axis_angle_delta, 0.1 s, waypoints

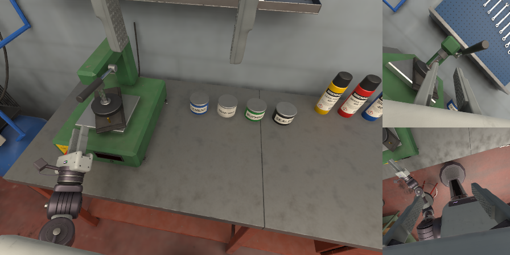R 303 61 1507, 0 0 -100, 0 -100 0, 104. L 455 423 1104, 94 19 27, 3 -86 52, 32. Camera 126 14 1605, 61 11 -78, 18 -98 0

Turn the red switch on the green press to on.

right position: 0.0 0.2 0.0; rotation: 0.07 -0.98 0.18 0.1
left position: -1.6 4.6 -4.9; rotation: -0.28 0.76 -0.59 15.3; gripper: 2.8
